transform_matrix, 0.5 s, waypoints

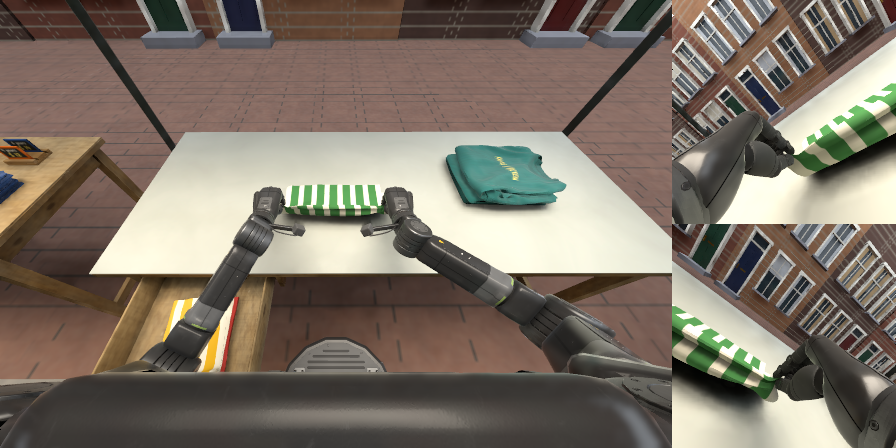R 539 -160 900, 55 0 -83, 83 0 55, 0, tips 13 39 125, 23 48 125, 1 51 126, -13 47 122, -27 49 110. L 538 177 901, 55 0 -83, -83 0 -55, 0, tips 14 -39 125, 22 -50 126, 3 -49 125, -13 -47 121, -27 -49 109. Base. Head 0 54. Camera 67 0 1446, 58 0 -81, 0 -100 0
right matrix: -0.005 0.832 0.554 0.539 1.000 0.004 0.002 -0.160 0.000 0.554 -0.832 0.900; gripper: 0.000; thumb: 0.013 0.039 0.125; index: 0.023 0.048 0.125; middle: 0.001 0.051 0.126; ring: -0.013 0.047 0.122; little: -0.027 0.049 0.110
left matrix: 0.003 -0.833 0.554 0.538 -1.000 -0.004 0.001 0.177 0.002 -0.554 -0.833 0.901; gripper: 0.000; thumb: 0.014 -0.039 0.125; index: 0.022 -0.050 0.126; middle: 0.003 -0.049 0.125; ring: -0.013 -0.047 0.121; little: -0.027 -0.049 0.109
base: 0.000 0.000 0.000
head: 0.001 0.942

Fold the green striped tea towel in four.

right matrix: -0.005 0.840 0.543 0.489 1.000 0.005 0.001 -0.160 -0.002 0.543 -0.840 0.870; thumb: 0.019 0.073 0.108; index: 0.018 0.032 0.117; middle: 0.005 0.042 0.121; little: -0.028 0.049 0.109
left matrix: 0.004 -0.832 0.555 0.488 -1.000 -0.003 0.002 0.176 0.001 -0.555 -0.832 0.871; thumb: 0.020 -0.072 0.109; index: 0.019 -0.030 0.117; middle: 0.005 -0.042 0.121; little: -0.027 -0.048 0.109
head: -0.001 0.941
